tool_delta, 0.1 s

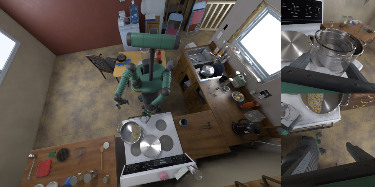R -277 1081 315, 0 100 0, -97 0 -25, 110. L -51 1328 161, -51 43 -74, -82 0 57, 91. Base. Camera 1528, -6 92 39, 100 7 0

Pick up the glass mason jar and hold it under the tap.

R500500500500500500500 L505472466506501497490 B500500500
